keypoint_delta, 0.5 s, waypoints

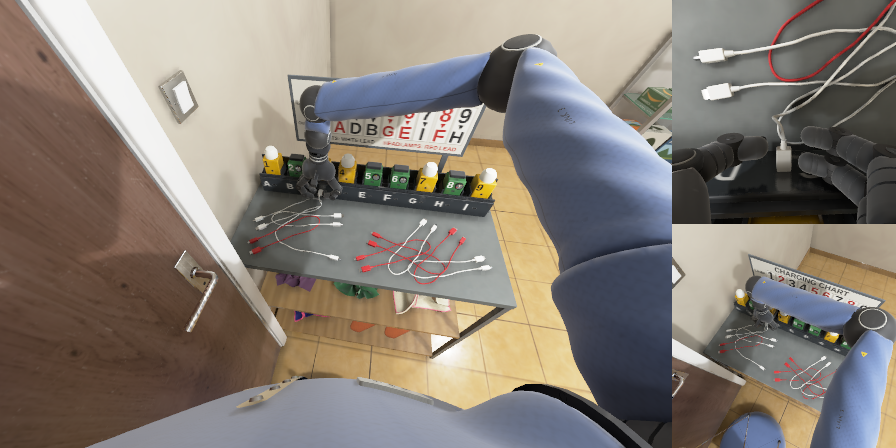R -64 677 665, -4 100 4, -97 -5 22, 32, tips 0 -28 158, 15 27 160, -15 27 160. Base. Camera 717, 0 79 62, 100 0 0

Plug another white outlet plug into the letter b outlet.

R493470463497501506504501490t500499500i500501500m500500500 B500500500
